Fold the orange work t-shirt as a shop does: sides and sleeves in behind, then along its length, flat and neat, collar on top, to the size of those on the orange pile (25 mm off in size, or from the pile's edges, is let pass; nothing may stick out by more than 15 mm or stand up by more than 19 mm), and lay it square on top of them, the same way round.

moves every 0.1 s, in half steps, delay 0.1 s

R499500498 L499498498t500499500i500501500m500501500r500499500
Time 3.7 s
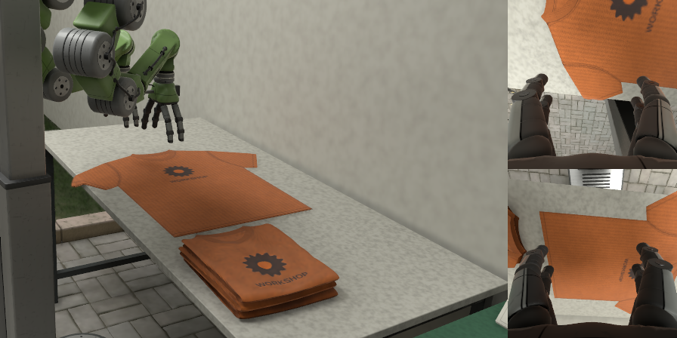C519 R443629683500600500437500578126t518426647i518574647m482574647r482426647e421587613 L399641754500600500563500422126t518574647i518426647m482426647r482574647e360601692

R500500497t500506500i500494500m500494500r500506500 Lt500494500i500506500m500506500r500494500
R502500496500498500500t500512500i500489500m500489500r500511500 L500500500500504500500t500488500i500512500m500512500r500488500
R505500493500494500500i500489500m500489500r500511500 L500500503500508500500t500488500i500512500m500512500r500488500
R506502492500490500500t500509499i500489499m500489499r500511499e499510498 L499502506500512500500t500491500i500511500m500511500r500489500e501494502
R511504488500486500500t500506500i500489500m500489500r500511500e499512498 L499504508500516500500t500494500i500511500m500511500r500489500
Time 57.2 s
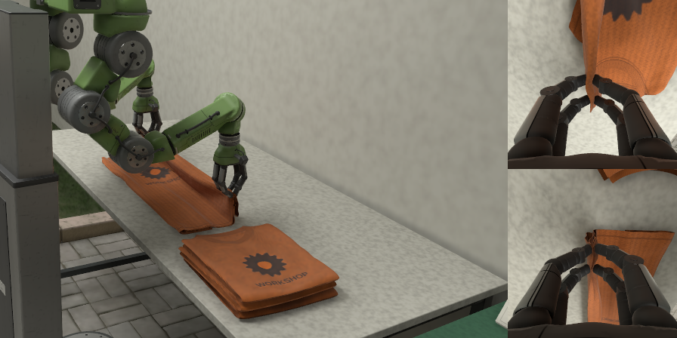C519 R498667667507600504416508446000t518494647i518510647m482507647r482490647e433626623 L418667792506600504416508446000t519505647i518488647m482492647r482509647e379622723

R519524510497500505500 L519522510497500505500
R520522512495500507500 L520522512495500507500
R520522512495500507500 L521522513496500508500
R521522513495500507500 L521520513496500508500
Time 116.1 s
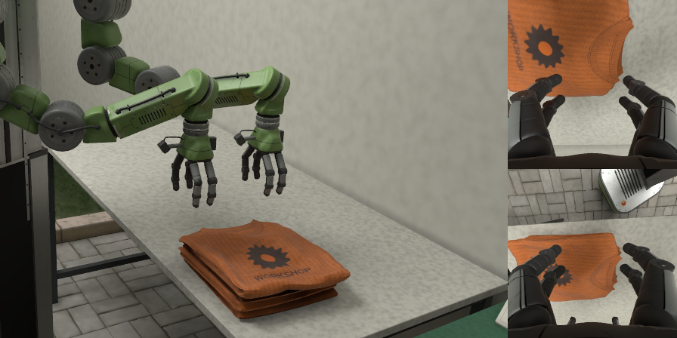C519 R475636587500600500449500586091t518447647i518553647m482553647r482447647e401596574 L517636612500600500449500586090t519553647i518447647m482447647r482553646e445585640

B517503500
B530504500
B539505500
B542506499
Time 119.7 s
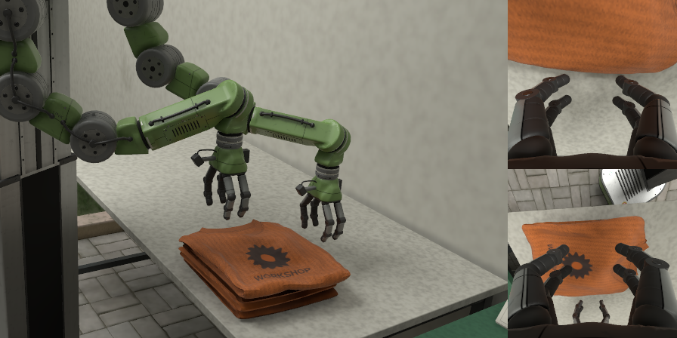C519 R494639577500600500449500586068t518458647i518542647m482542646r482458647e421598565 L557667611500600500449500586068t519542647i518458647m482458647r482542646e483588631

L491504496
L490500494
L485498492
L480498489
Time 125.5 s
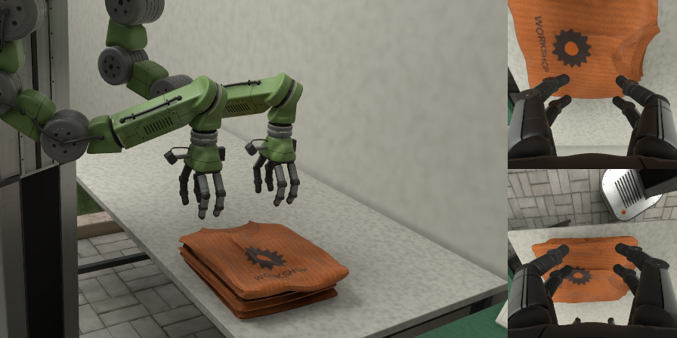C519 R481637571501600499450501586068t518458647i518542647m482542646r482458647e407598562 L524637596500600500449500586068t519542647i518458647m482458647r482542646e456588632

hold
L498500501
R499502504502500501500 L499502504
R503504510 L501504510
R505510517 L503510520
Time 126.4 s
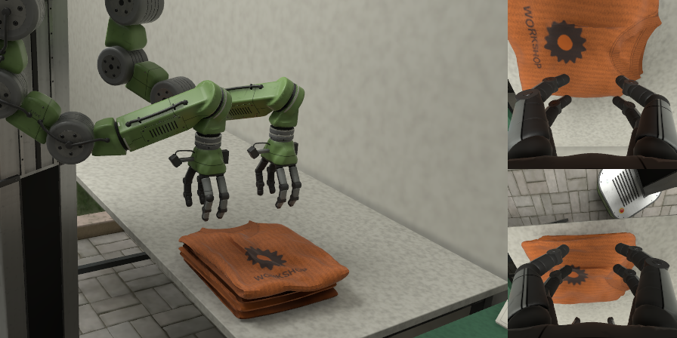C519 R483642577500600500449500586068t518458647i518542647m482542646r482458647e411601565 L526642602500600500449500586068t519542647i518458647m482458647r482542646e456591634

R513544540 L510544539
R509546535502500499500 L507546533502500499500
R506548529 L505548528
R502552524 L502552524
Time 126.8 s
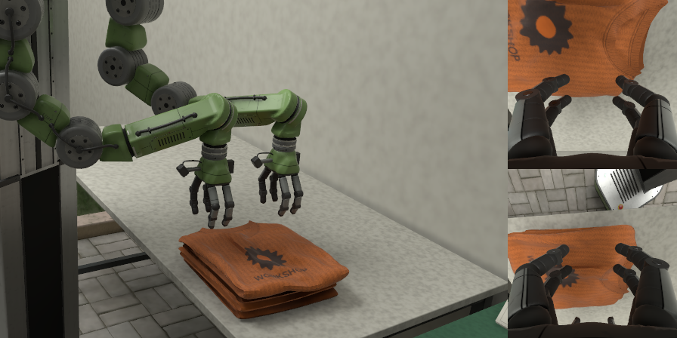C519 R486651586499600500450500586068t518458647i518542647m482542646r482458647e413604567 L528652610500600500449500586068t519542647i518458647m482458647r482542646e456595637

R501554520 L502554522
R500554515 L500554515
R499554511 L498552509
R497548505 L497546505
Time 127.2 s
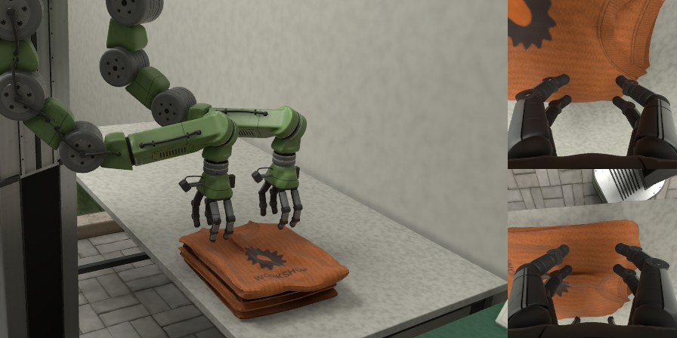C519 R487663590499600500450500586068t518458647i518542647m482542646r482458647e413607568 L529663614500600500449500586068t519542647i518458647m482458647r482542646e456599638

R498536501 L498536501
R498524499 L498522499
R497514497 L496514499
R498506499
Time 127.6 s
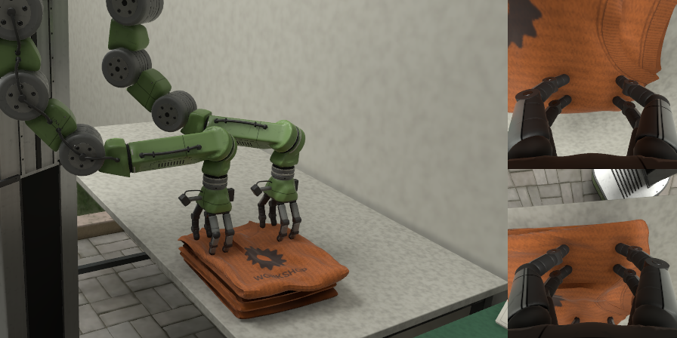C519 R487670590500600500449499586067t518458647i518542647m482542646r482458647e413608568 L529670615500600500449500586068t519542647i518458647m482458646r482542646e456601638

hold
Rt500499500
hold
hold
Ri500501500
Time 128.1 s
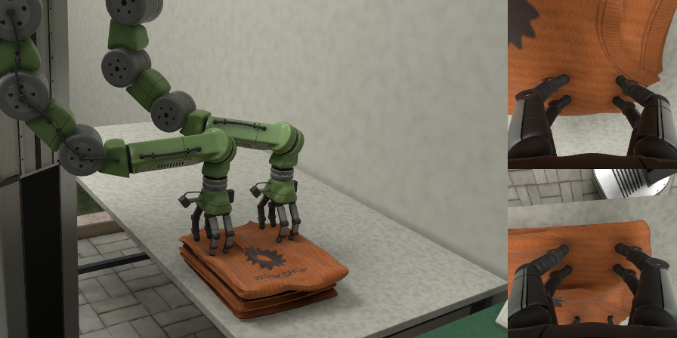C519 R487670590500600501450499586067t518458647i518542646m482542646r482458647e413608568 L529671615500600500449500586068t519542647i518458647m482458646r482542646e456601638

hold
hold
Li500499500
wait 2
Ri500502500 L498502499m500501500
R496504499 L498504499
R496506499 Lm500501501
L498504501
hold
Rm500501501 L496504501
R496506501 L497504503
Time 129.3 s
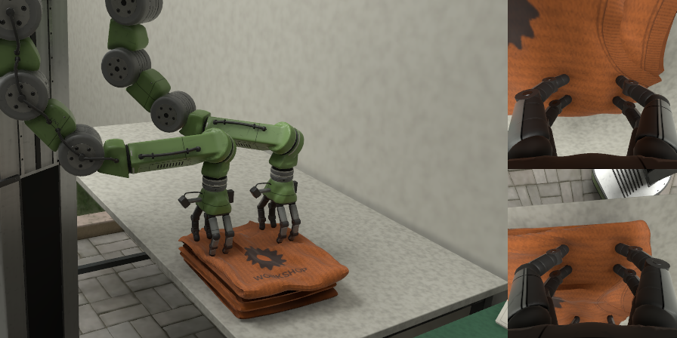C519 R487671590500600501450500586068t518458647i518542646m482542646r482458646e413608568 L529671615501600500449501586068t519542647i518458646m482458647r482542646e456601638

R494506502 L495504505
R493506504 L494504508
R491506506m500501500 L494504510
R489506507i500503501 L492504510m500502500e499508502
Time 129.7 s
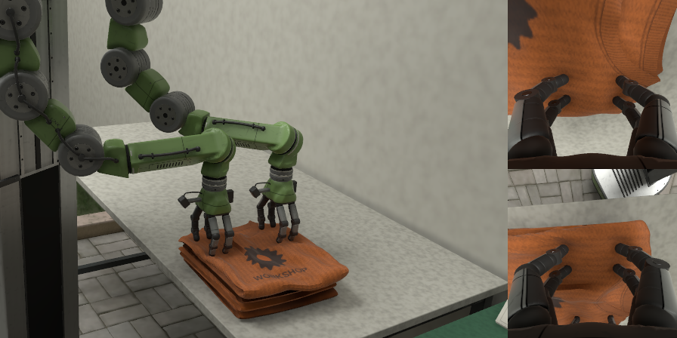C519 R487671591500600501450500586068t518457647i518541646m482541647r482457646e413608568 L529671616501600500449501586069t519542647i518457647m482456647r482542646e455601639

R489504507e496500501 L493504512i500501500e499512502
R489504507r500502501e498498501 L493504512i500502500e499508502
R490506509i500501501r500501501e499498502 L493504512i500503500m500506500e501502502
Rt500505500i500493500m500494500r500507500e499502502 L493504512m500507500e501500502
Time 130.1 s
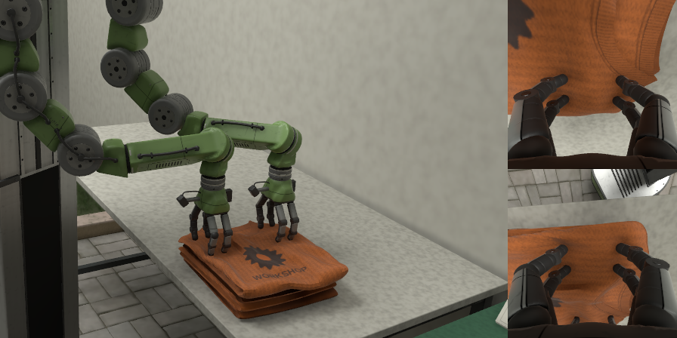C519 R486671592500600500450500586071t518456647i518543647m482542647r482455647e412608568 L528671617501600499449501586070t519542647i518456647m482454647r482542646e454603639

R491504506t500509499i500486498m500487498r500514498 L493502512i500504500
Rt500515498i500479496m500480496r500523497 Lm500508499
R493504504t500514498i500481496m500483496r500520497 L496504507i500504500m500508499
Rt500510499i500489499m500490499r500512499 Lm500508499
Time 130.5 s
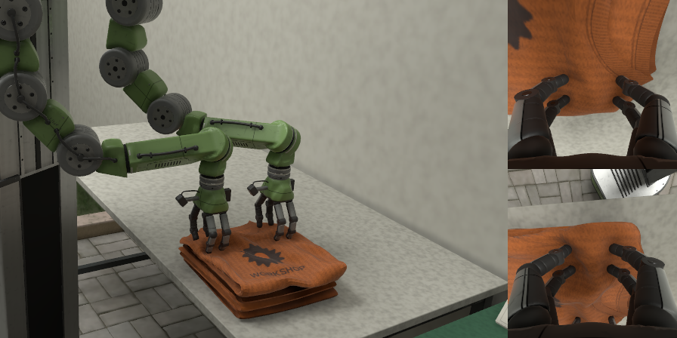C519 R485671593500600500450500586043t518467645i518526644m482525644r482471645e412608569 L528671618501600499449501586069t519542647i518457646m482457646r482542646e453603640

Rt500507500m500497501 Li500504500m500507500
Ri500499502r500502501 L497502503
Rt500503501i500500501m500500501r500501501 Lm500506501
Rm500501501r500500501 Lm500505501
Ri500500501
hold
Ri500501501 Lm500504500
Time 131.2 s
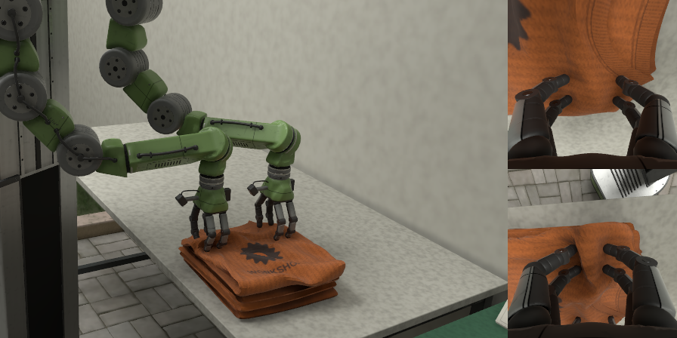C519 R485671593500600500449500586038t518471647i518524646m482525646r482473646e412608569 L528671618501600499449501586067t519542647i518459646m482459647r482542646e453603640

Ri500501500
hold
Rm500501501r500499501 Lm500503500
Rt500502500
R496500499 L497500503i500502500
R496496499 L497494503
R496488499 L497484503i500502501
R496476499 L498472501i500501501m500502500
R498466499 L499462498
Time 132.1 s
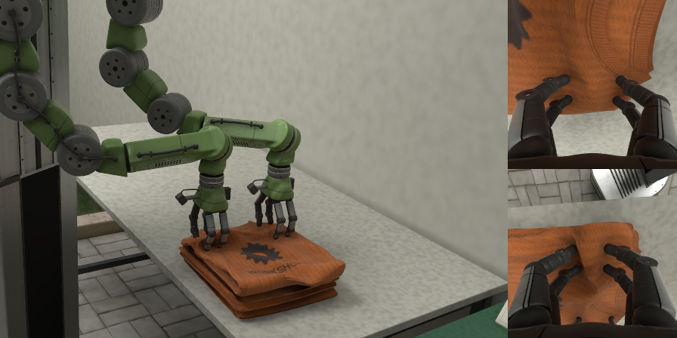C519 R485669593500600500449500586037t518472647i518525646m482525647r482473647e411608569 L527669619500600500449500586066t519542647i518460647m482461647r482542646e453602640

R499462498r500501500 L499460496i500498500m500498500
R506462484498500499500t500497500i500505501m500505500r500497500 L507462481498500499500i500498499m500497500
R516462467495500497500t500492500i500511501m500511500r500492500 L519462462493500498500
R527468453493500496500t500486500i500516500m500516500r500486500 L529468447493500496500
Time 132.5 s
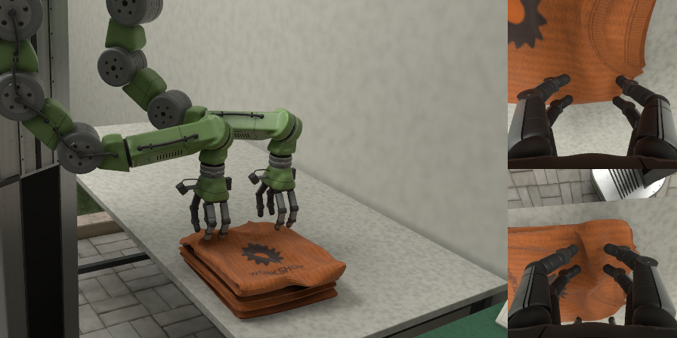C519 R486661591501600499449501586040t518471647i518527647m482527647r482472647e413606568 L529661616501600499449502586068t519542647i518459647m482459647r482542646e455599639

R532478444491500496500i500513500r500488500 L533478439492500494500
R532486444490500494500 L533486437490500494500
R528492445490500494500i500504500 L531490440490500494500
R527496447490500494500r500498500 L530496442490500494500
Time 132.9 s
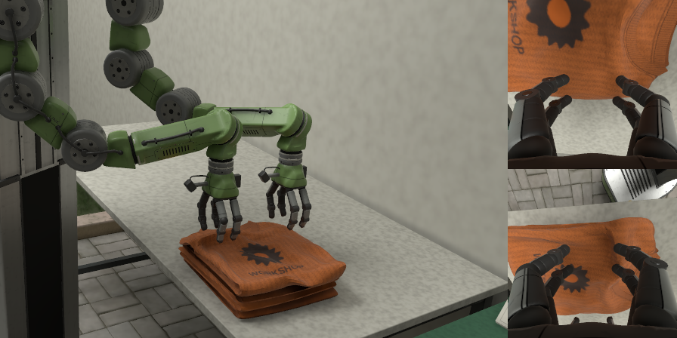C519 R493657580504600493450508586066t518459647i518541647m482541647r482459647e416604566 L536657604504600493449509586068t519542647i518458646m482459647r482542646e462597634

R527498447488500493500m500501500 L530496444488500493500
R527498447488500493500 L530498442488500493500
R529500447490500492500 L530500442490500492500
R530502448490500494500 L528500445492500494500
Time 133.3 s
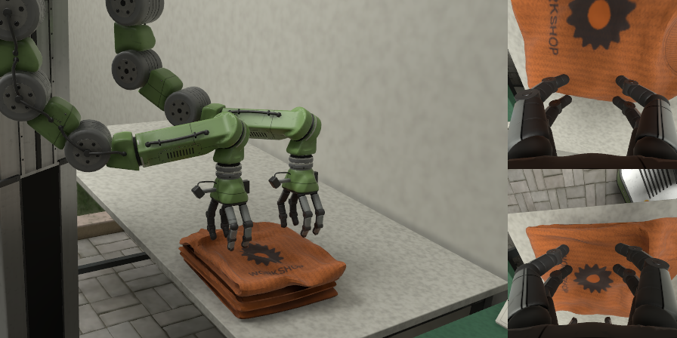C519 R500657568508599486450516585067t518458647i518542647m482542647r482458647e419604565 L543657592508599485450517585068t519542647i518458646m482458647r482542646e467595630

R526504450493500496500 L528502445493500496500
R526510450495500495500 L528508445493500496500
R526520450495500495500 L528518445495500495500
R522528459 L522526452
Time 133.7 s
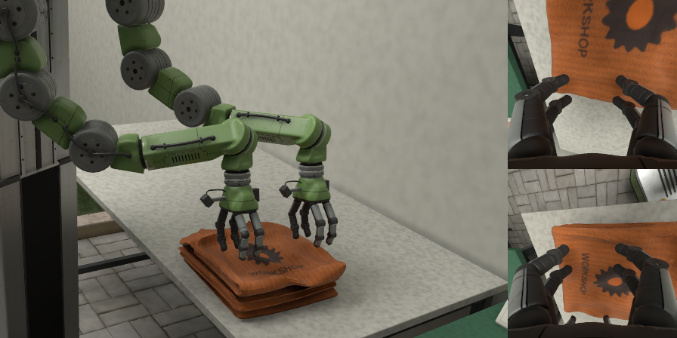C519 R506659557511598481451522584067t518458647i518542647m482542647r482458647e422603562 L550659580511597481451522584068t519542647i518458646m482458647r482542646e474591624

R514532474 L516532467
R505532486 L506532484498500499500
R499530496 L501530496
R496522501 L496522501
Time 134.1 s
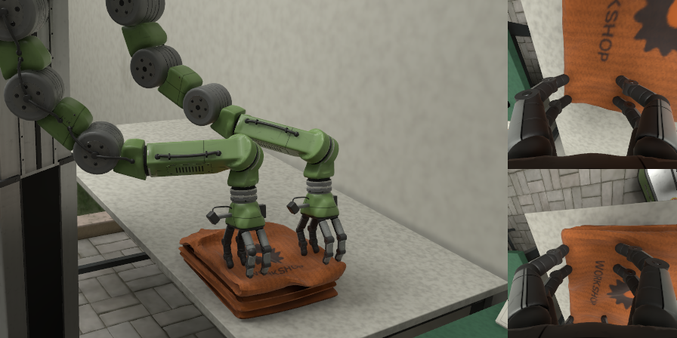C519 R509666552511597480451523584068t518458647i518542647m482542647r482458647e424603561 L554666573512597479451524584068t519542647i518458646m482458647r482542646e478590621

R496514501 L497514503
R498508501 L496508501
hold
hold
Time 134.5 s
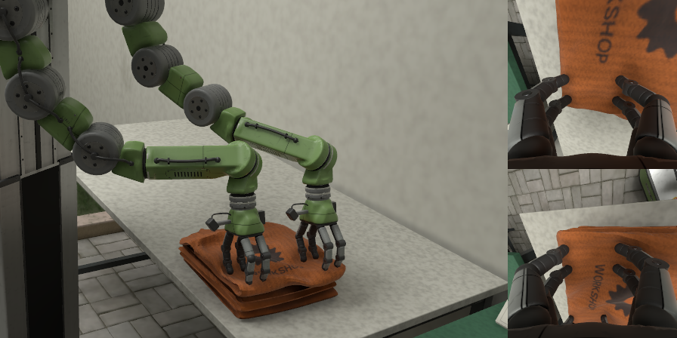C519 R509668552512597480451523584067t518458647i518541646m482541646r482458647e424604561 L553668573512597479451524584068t519541647i518458646m482458647r482541646e479590621

Ri500502500m500502500 L498504501
Lr500501501
L498502501t500501500
R499504496 L498502499
R502504491i500502501 L501502496
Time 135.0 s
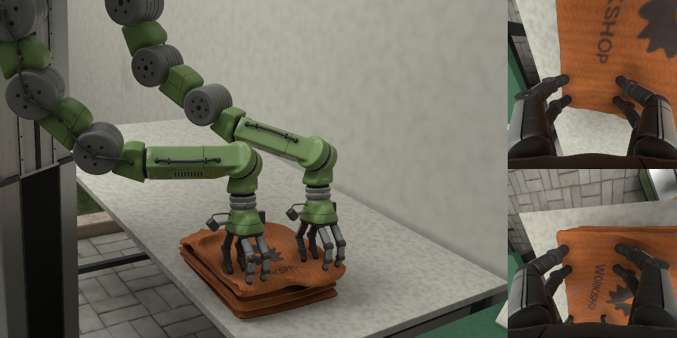C519 R509668552512597480451523584067t518458647i518542646m482541646r482458647e425603561 L554668573512597480451524584068t519542647i518458646m482458647r482542647e479590620

R505502488m500502501 L502504491
R507504481i500501501 L505504486
R510504477 L508502483
R512504474i500498500m500499500 L509504481
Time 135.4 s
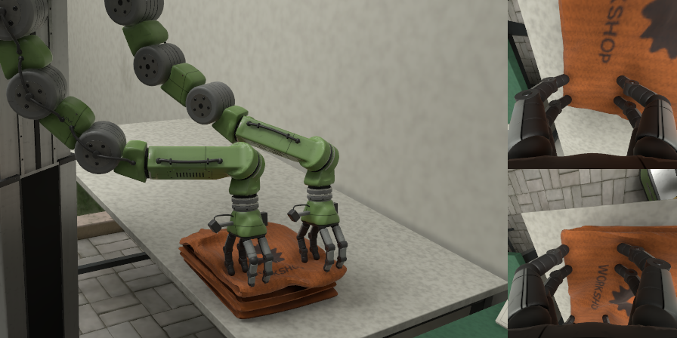C519 R511668550512597481451522584072t518458647i518546647m482545647r482458647e427602560 L555668572512597480450523584070t519543647i518458646m482458647r482545647e481588619

R513506472i500496500m500497500 L509502479r500499500
R513504472i500495500 L510502477t500496500i500506500m500506500r500494500
R511504472m500495500 L510504477t500491499i500512499m500512499r500488499
R512504474i500494500 L510502477t500487499i500517498m500517498r500482498
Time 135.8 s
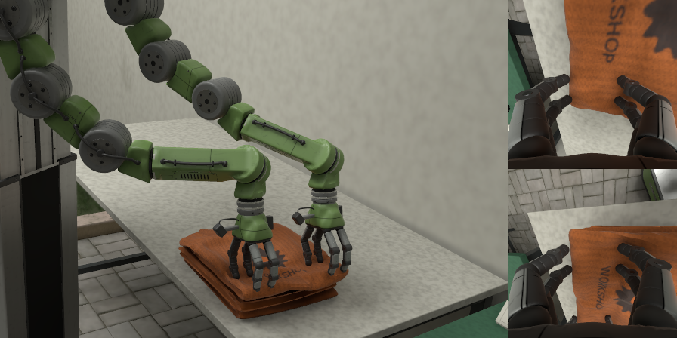C519 R513668545511597481451522584070t518458647i518545647m482546647r482458647e429601559 L557668568512597480450523584067t519543647i518460646m482460647r482544647e484585616

R512504474m500494500 L507502479i500512498m500512498r500486498
R510504475i500495500m500494500 L507500481t500492499i500507499m500507499r500491499
R507502479m500494500 L507498486t500495500i500503500r500496500
R504502484m500494500 L503498489i500501501m500500501r500498501
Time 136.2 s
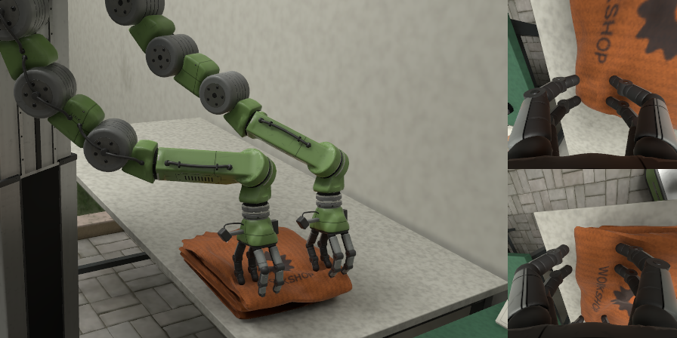C519 R516668540512597481451522584067t518458647i518542646m482543646r482458647e432599556 L559669564512597479451524584041t519531645i518474645m482475645r482530645e489578612

R501502489 Li500500501r500500501
L497498497i500499501
hold
R497502497
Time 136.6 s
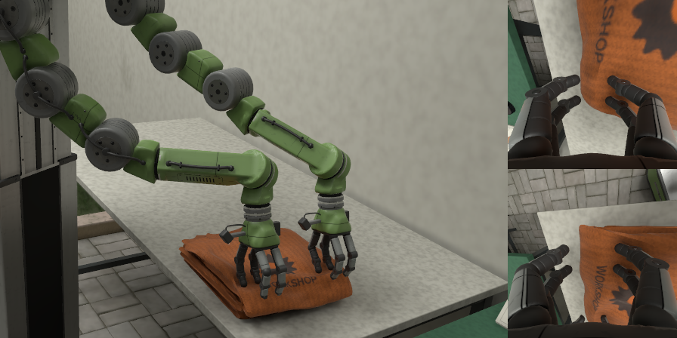C519 R517668539512597481451523584067t518458647i518541646m482541646r482458647e433599556 L560669563512597479451524584040t519529646i518474646m482474646r482530646e491577611

L496498501t500500501m500499501
Ri500499501 Li500499501
Lr500501501
Lt500499500
Ri500499500m500498501 Li500501500m500501500r500500501
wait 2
Rm500499500
hold
Lt500499500
Ri500500499
Rm500499500
R497500497t500506500i500494500m500494500r500505500 L496496501t500493499i500509498m500509498r500491498
R497494497t500511500i500489501m500489500r500511500 L496490501t500484496i500522493m500522493r500478494
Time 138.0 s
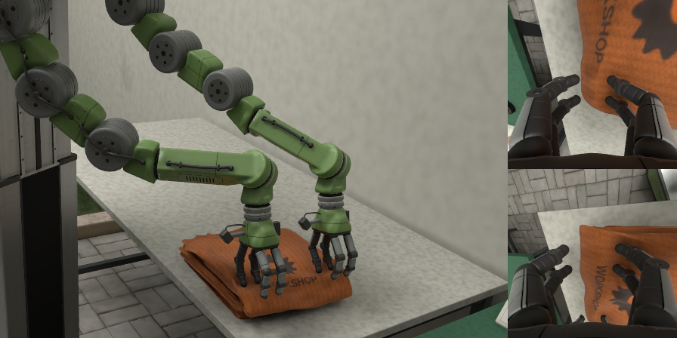C519 R517668539512597481451523584067t518458647i518541646m482541647r482458647e432599556 L560669563512597479451524584039t519529647i518473647m482474647r482529647e490577611

R498484499t500512500i500488501m500488500r500512500 L496480501t500475491i500533485m500534485r500466486
R496470501t500512500i500488500m500488500r500512500 L494468502t500475490i500533484m500533484r500466485
R492460508t500512500i500488500m500488500r500512500 L489460507t500481492i500523488m500523488r500476488
R486458516t500512500i500487500m500488500r500513500 L486458516502500499500t500488496i500513496m500516494r500483493
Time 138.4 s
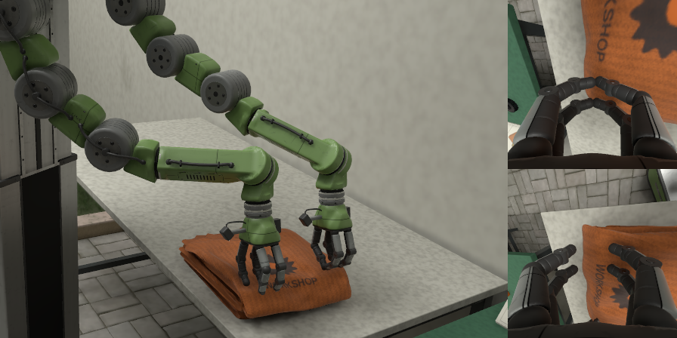C519 R517664539512597480451523584041t518472647i518529647m482529647r482471647e431599556 L560664563512597479451524584000t519509641i518499637m482497639r482507640e487580613

R474462534502500501500t500504499i500493499m500494499r500507499 L477462537504500501500t500509506i500483509m500485508r500511507
R461464556505500505500t500512496i500482494m500482494r500518494 L466464559505500505500t500510505r500511506
R455474570508500506500t500501499i500498499m500498499r500502499 L460474573508500506500
R464486557t500509497i500488496m500488496r500512496 L468486558t500504501m500493502
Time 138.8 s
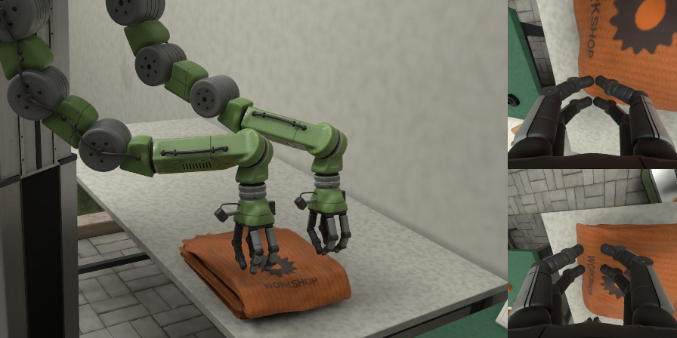C519 R511657548511598482451521584014t518484645i518514644m482515644r482485644e426601560 L555657572511598482450521584014t519516646i518487645m482486646r482514646e479585620

R481498528t500496502i500504502m500504502r500496502 L485498529
Rt500505499i500492498m500492498r500508498
R501502496502500501500t500495502i500507503m500507503r500493503
L497500497
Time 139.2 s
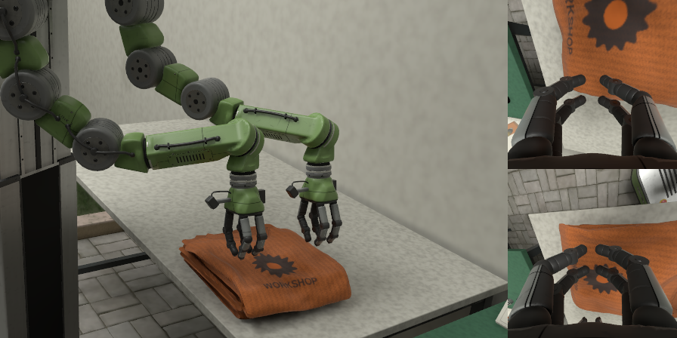C519 R507656554509598484450519585009t518486645i518511644m482511644r482489644e425601561 L552656578510598484450519584020t519518647i518482647m482482647r482517646e477587622

hold
hold
hold
hold
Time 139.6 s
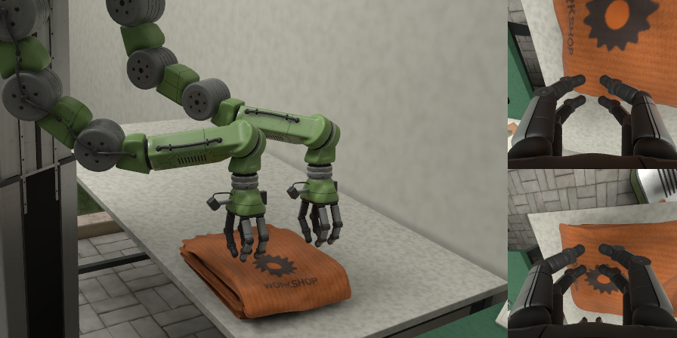C519 R508656553509598485450518585020t518482646i518518646m482518646r482482647e425601561 L552656578509598484450519585020t519518647i518482647m482482647r482518646e477587622

R495500505 L495498505
R491500511 L491498513
R482498524502500501500 L484498525502500501500
R471496539505500503500 L476498540505500503500
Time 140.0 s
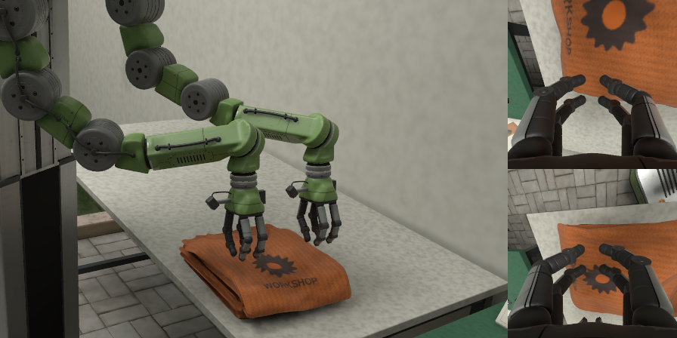C519 R507656555509598485450518585020t518482646i518518646m482518646r482482647e423602561 L551656579509598484450519585020t519518647i518482647m482482647r482518646e475588624

R461496554505500503500 L470496556507500502500
R456496566505500503500 L463496568507500504500
R451498571507500504500 L458496574507500504500
R451498573507500504500 L456498574507500504500
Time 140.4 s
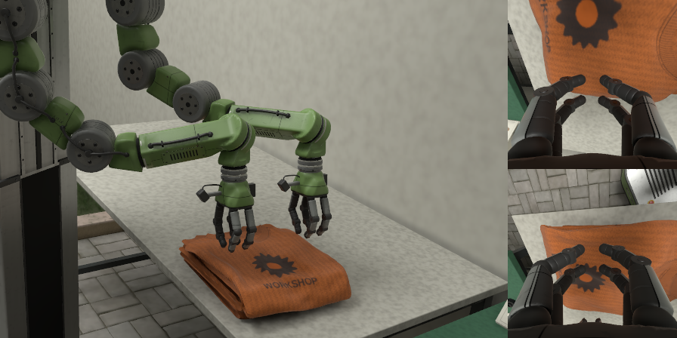C519 R499656567507599488450514585020t518482646i518518646m482518646r482482647e417604564 L544655592507599488450514585020t519518647i518482647m482482647r482518646e467591630

R451500573507500504500 L456500574507500504500
R451500573507500504500 L458500576508500506500
R451502573507500504500 L458502576508500506500
R451504573507500504500 L458504574507500504500
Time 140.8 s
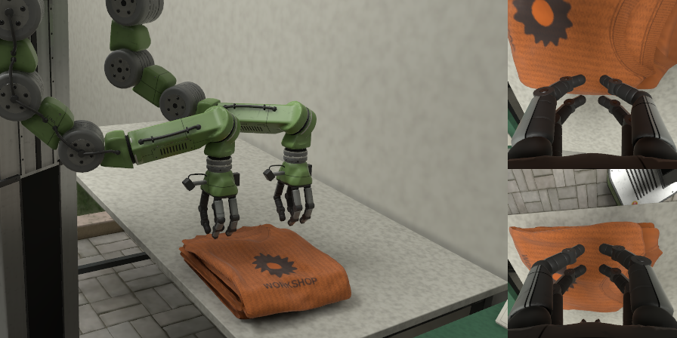C519 R489656583504600493450508586020t518482646i518518646m482518646r482482647e412605567 L536655608504600493449508586020t519518647i518482647m482482647r482518646e459594637

R453510573507500504500 L455510572507500504500
R454512568507500504500 L458512567507500504500
R462512558507500504500 L466512557507500504500
R471510545 L473510545
